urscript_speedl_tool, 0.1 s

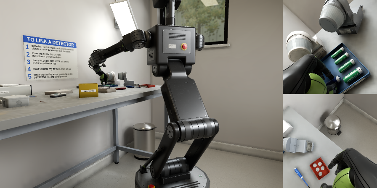R 126 -147 1751, -54 63 -56, 12 71 69, 25, tips 15 19 124, 15 74 125, 6 43 74, -10 40 67, -21 39 59. L -332 119 1751, -1 100 0, -55 -1 -84, 3, tips 15 -33 124, 16 -58 125, 7 -44 74, -9 -40 65, -21 -39 59. Base. Camera 988, 0 12 99, 100 1 0

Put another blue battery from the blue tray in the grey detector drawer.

speedl(in_tool([0.000, 0.000, 0.000, 0.00, 0.00, 0.00]), a=5) # right
rq_move(190) # right
set_thumb([0.000, 0.000, 0.000]) # right
set_index([0.000, 0.000, 0.000]) # right
set_middle([0.000, 0.000, 0.000]) # right
set_ring([0.000, 0.000, 0.000]) # right
set_little([0.000, 0.000, 0.000]) # right
speedl(in_tool([0.000, 0.000, 0.000, 0.00, 0.00, 0.00]), a=5) # left
rq_move(255) # left
set_thumb([0.002, -0.020, -0.012]) # left
set_index([0.004, 0.019, -0.008]) # left
set_middle([0.000, 0.000, 0.000]) # left
set_ring([0.000, 0.000, 0.000]) # left
set_little([0.000, 0.000, 0.000]) # left
set_base([0.000, 0.000, 0.00])
